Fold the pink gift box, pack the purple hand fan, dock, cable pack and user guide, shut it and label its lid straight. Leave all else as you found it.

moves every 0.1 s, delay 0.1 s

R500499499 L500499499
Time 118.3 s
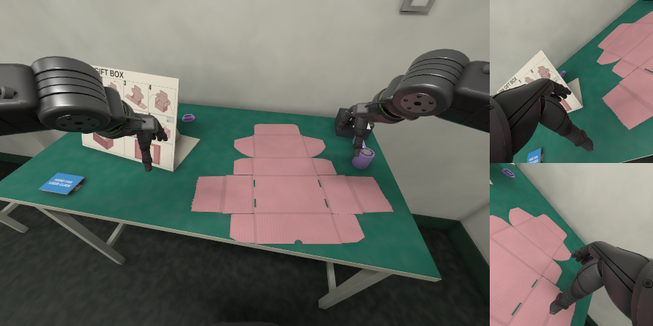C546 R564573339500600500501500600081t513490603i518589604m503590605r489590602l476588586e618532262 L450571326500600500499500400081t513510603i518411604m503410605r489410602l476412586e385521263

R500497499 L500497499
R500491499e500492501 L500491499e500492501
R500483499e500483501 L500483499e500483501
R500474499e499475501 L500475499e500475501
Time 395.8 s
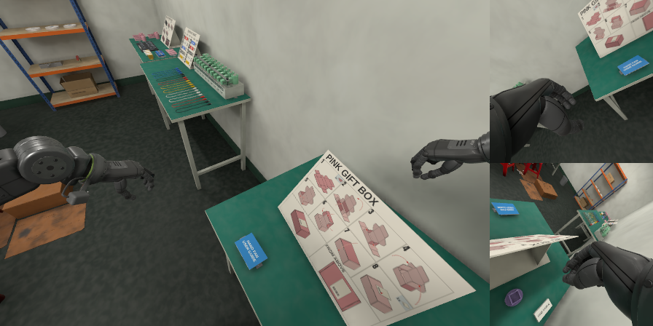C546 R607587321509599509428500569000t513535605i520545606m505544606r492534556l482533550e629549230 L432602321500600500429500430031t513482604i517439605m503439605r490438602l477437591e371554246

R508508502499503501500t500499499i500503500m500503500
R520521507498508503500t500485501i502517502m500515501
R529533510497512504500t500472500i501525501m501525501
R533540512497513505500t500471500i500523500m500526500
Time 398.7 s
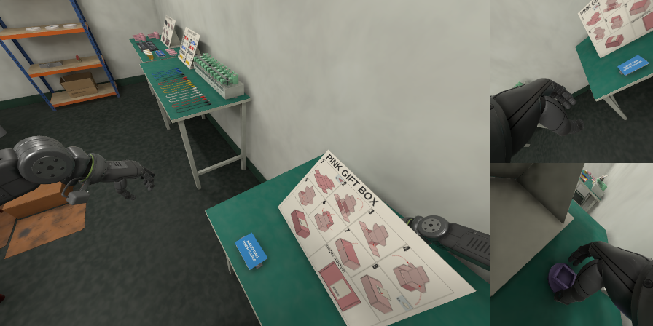C546 R614665321497600499462500592058t513504605i520574605m506574606r492534556l482533550e624573244 L432602321500600500429500430031t513482604i517439605m503439605r490438602l477437591e371554245

R499499499
hold
Ri500499500m500499500
Rt500504500i500495500m500495500
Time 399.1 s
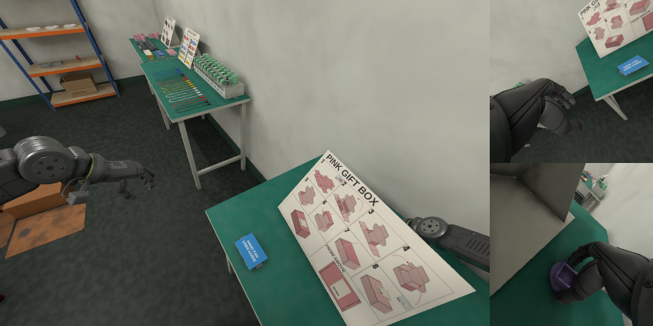C546 R614665321498600499462500592058t513504605i520574605m506574606r492534556l482533550e624573245 L432602321500600500429500430031t513482604i517439605m503439605r490438602l477437591e371554245

hold
Ri500495500m500495500
Rt500504500i500495500m500495500
Rt500504500i500495500m500494500
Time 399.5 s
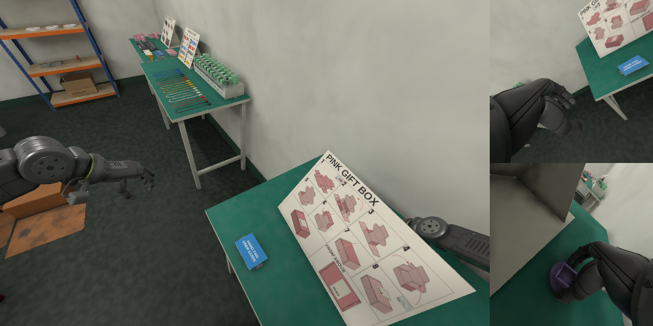C546 R614665321498600499462500592049t513507605i520569605m506569606r492534556l482533550e624573245 L432602321500600500429500430031t513482604i517439605m503439605r490438602l477437591e371554245

Ri500495500m500494500
Rt500504500i500495500m500494500
Rt500504500i500495500m500494500
Rt500504500i500495500m500494500
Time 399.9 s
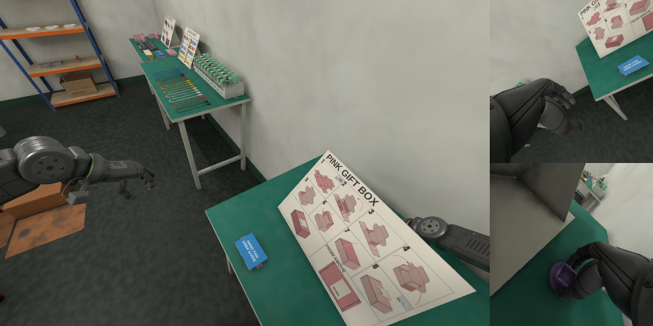C546 R614665321498600499462500592038t513512605i520563605m506562606r492534556l482533550e624573244 L432602321500600500429500430031t513482604i517439605m503439605r490438602l477437591e371554245

Rt500505500i500495500m500494500
Rt500501500i500495500
Rt500503500i500499500m500498499
Rt501512498i499495499m499494498r500500499l500500499
Rt501522495i499492498m499491496r500500497l501500498
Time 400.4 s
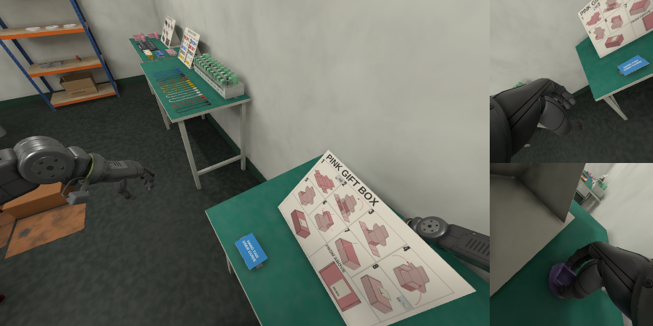C546 R614665321498600499462500592033t513513605i520558606m506558606r492534556l482533550e624573244 L432602321500600500429500430031t513482604i517439605m503439605r490438602l477437591e371554245

Rt502525494i498490497m499489496
Ri498489497m500489495l501500498
R500495499t502524493i498487496m500487495r500500498l500500498
R500489499r500500498e503490501
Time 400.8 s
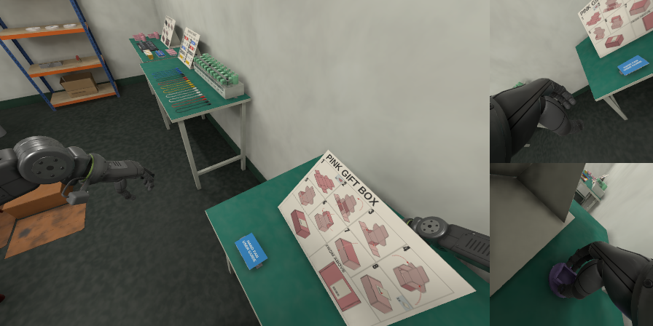C546 R614665321498600499462500592030t513515605i519558605m505557605r492534553l483533548e624573244 L432602321500600500429500430031t513482604i517439605m503439605r490438602l477437591e371554245

R502477501r500500498l500500498
R505466503
R506468502i499488497r500500498l500501498
R504480501
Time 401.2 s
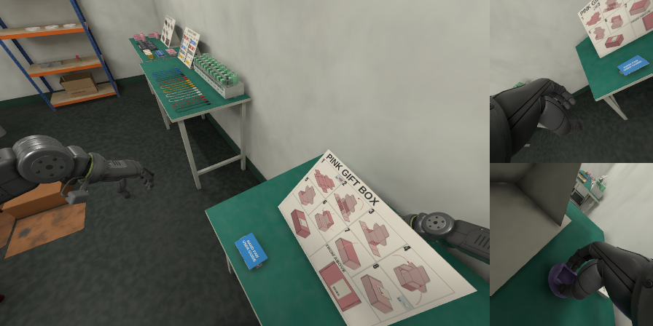C546 R615657321498600499462500592029t513515604i519558605m505557605r492534551l482533546e626566243 L432601321500600500429500430031t513482604i517439605m503439605r490438602l477437591e371554245

hold
Rt501524494r500501498l500501498
hold
hold
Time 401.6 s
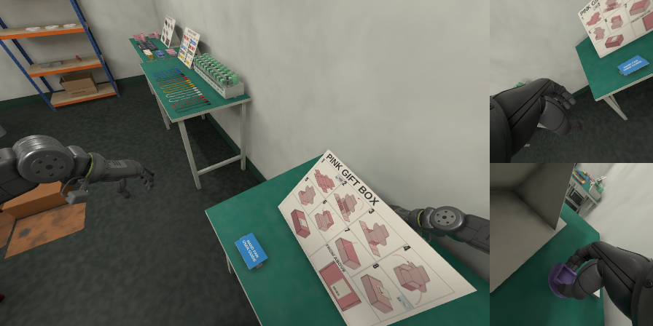C546 R616654322498600499462500592029t513515604i520558605m506557605r492534549l482535544e627565242 L432601321500600500429500430031t513482604i517439605m503439605r490438602l477437591e371554245

hold
Rr499501499
hold
hold
R507480503
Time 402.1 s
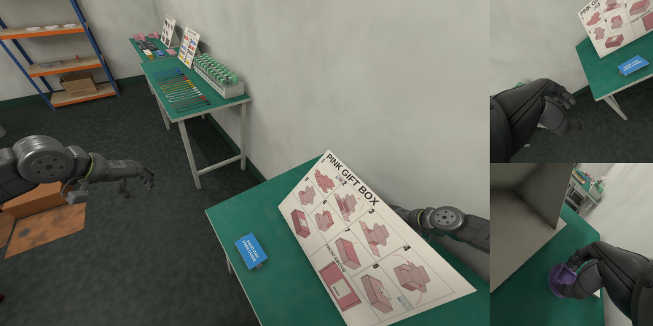C546 R616654322498600499462500592029t512515604i520557605m506557605r491535547l482535543e627565242 L432601321500600500429500430031t513482604i517439605m503439605r490438602l477437591e371554245

R514461507
R518446509500499500500
R515442509
R511440507500498500500
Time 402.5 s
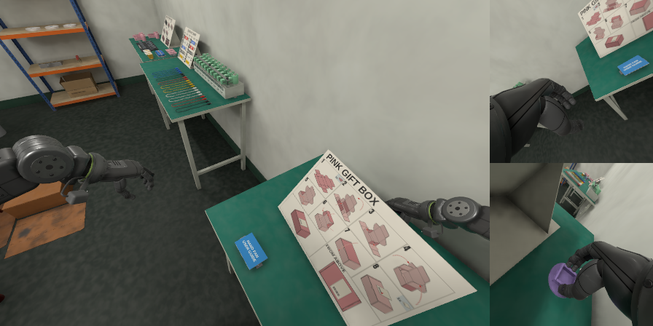C546 R620641324498600499461500592029t512515604i520557605m506557605r491535547l482535543e628560239 L432601321500600500429500430031t513482604i517439605m503439605r490438602l477437591e371554245

R507439505500497500500
R503439503500496500500
R499439502500495500500
R495439501500495500500
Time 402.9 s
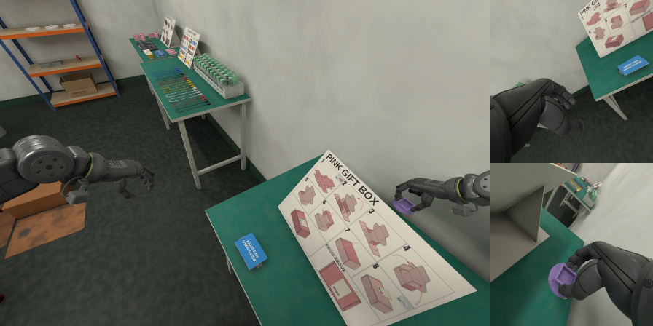C546 R622619326498600499458500591029t512515604i520557605m506557605r491535547l482535543e628554235 L432601321500600500429500430031t513482604i517439605m503439605r490438602l477437591e371554245

R490440500500495500500
R485441499500495500500
R479443498500494500500t503525494r500501500
R471447496500494500500
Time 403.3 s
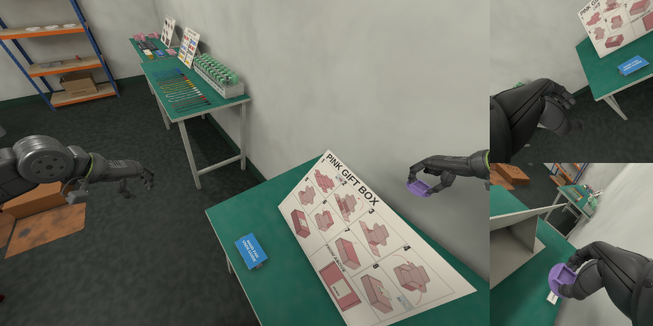C546 R619598327498600499452500588029t512515604i520557605m506557605r491535547l482535543e629552234 L432601321500600500429500430031t513482604i517439605m503439605r490438602l477437591e371554245

R463453494500494500500
R455463492500494500500
R448473490500494500500
R443485488500494500500
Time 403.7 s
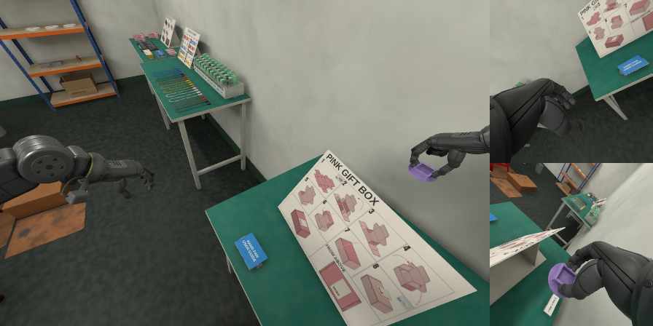C546 R606582325499600499446500584029t513515605i520557605m506557605r491536547l482535543e629551234 L432601321500600500429500430031t513482604i517439605m503439605r490438602l477437591e371554245

R441494487500494500500
R440501486500495500500
R440504486500495500500
R440506485500495501500
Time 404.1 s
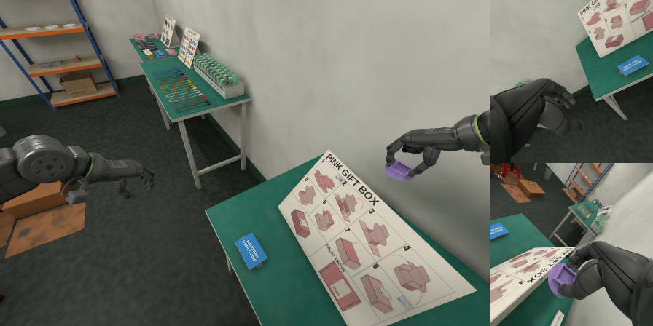C546 R585580321501600499441501581029t513515605i520557605m506557605r491536547l482535543e628552237 L432601321500600500429500430031t513482604i517439605m503439605r490438602l477437591e371554245

R443506486501495501500e498505519
R460505490501496501500e499503514
hold
hold
